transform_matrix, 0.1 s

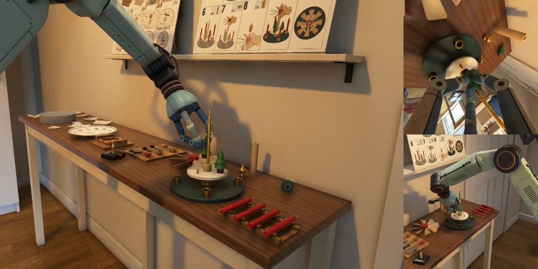R 536 -53 110, 10 -61 -78, 14 -77 62, 11, tips 0 -12 145, 13 6 147, -13 7 146. Base. Camera -22 -582 305, 71 67 -22, 69 -72 4
matrix: 0.985 0.140 0.103 0.536 0.174 -0.771 -0.613 -0.053 -0.006 0.621 -0.784 0.110; gripper: 0.011; thumb: 0.000 -0.012 0.145; index: 0.013 0.006 0.147; middle: -0.013 0.007 0.146
base: 0.000 0.000 0.000

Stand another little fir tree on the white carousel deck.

matrix: 0.985 0.141 0.102 0.535 0.174 -0.771 -0.612 -0.053 -0.008 0.621 -0.784 0.103; gripper: 0.000; index: 0.002 0.004 0.142; middle: -0.003 0.006 0.142
